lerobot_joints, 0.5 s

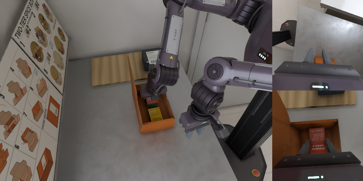R joints 111 17 -138 90 -75 17 77, 488 -249 921, -11 -41 -90, -97 24 1, 53. L joints 123 15 -120 99 -65 28 76, 478 51 1032, 0 0 -100, 100 -9 0, 30. Torso joints 755. Base. Camera 774 286 1653, -24 -61 -75, -91 42 -5
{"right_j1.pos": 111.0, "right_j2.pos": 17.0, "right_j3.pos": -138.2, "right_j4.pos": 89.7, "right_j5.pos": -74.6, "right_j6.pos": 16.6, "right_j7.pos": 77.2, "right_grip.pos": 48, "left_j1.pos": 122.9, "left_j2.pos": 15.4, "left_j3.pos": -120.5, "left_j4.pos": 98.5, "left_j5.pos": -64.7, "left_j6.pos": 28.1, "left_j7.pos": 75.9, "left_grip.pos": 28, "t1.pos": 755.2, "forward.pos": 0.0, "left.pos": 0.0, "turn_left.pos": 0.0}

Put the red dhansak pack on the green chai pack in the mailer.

{"right_j1.pos": 107.6, "right_j2.pos": 16.6, "right_j3.pos": -138.7, "right_j4.pos": 88.1, "right_j5.pos": -72.5, "right_j6.pos": 14.0, "right_j7.pos": 78.1, "right_grip.pos": 64, "left_j1.pos": 122.9, "left_j2.pos": 15.4, "left_j3.pos": -120.5, "left_j4.pos": 98.5, "left_j5.pos": -64.7, "left_j6.pos": 28.1, "left_j7.pos": 75.9, "left_grip.pos": 28, "t1.pos": 755.1, "forward.pos": 0.0, "left.pos": 0.0, "turn_left.pos": 0.0}
